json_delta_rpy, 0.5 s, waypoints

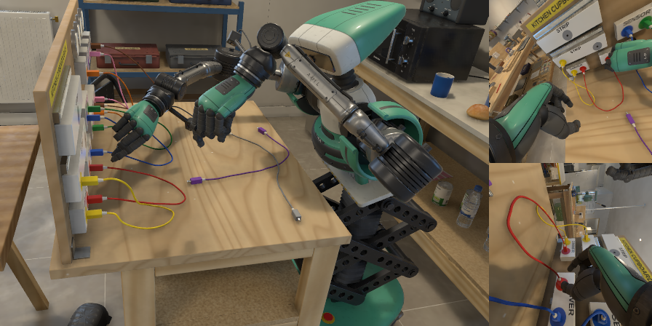R 739 138 82, 75 18 -64, -1 97 25, 14, tips 16 27 124, 16 67 126, 7 46 66, -10 42 58, -22 41 53. L 552 268 181, 3 -8 -100, -94 -34 0, 18, tips 15 -24 124, 15 -70 125, 6 -43 74, -10 -41 66, -22 -39 60. Base. Camera 715 1016 569, -26 -83 -50, -96 25 9

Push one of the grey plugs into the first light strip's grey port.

{"right": {"position": {"x": -104.5, "y": -37.8, "z": 31.9}, "rotation": {"roll": -3.1, "pitch": 1.5, "yaw": -4.5}, "grip": 0.18, "thumb": {"thumb_x": -1.4, "thumb_y": -3.2, "thumb_z": 0.6}, "index": {"index_x": -0.2, "index_y": 3.0, "index_z": 0.0}, "middle": {"middle_x": -0.5, "middle_y": -2.2, "middle_z": 7.5}, "ring": {"ring_x": 0.0, "ring_y": -2.0, "ring_z": 6.8}, "little": {"little_x": 0.7, "little_y": -1.4, "little_z": 5.7}}, "left": {"position": {"x": 8.5, "y": -61.7, "z": -0.3}, "rotation": {"roll": 6.7, "pitch": 2.2, "yaw": -20.2}, "thumb": {"thumb_x": 0.2, "thumb_y": -0.1, "thumb_z": 0.0}, "index": {"index_x": -0.2, "index_y": -0.2, "index_z": -0.1}, "middle": {"middle_x": -0.1, "middle_y": -0.2, "middle_z": 0.3}, "ring": {"ring_x": 0.0, "ring_y": -0.3, "ring_z": -0.2}, "little": {"little_x": 0.2, "little_y": -0.2, "little_z": -0.2}}}
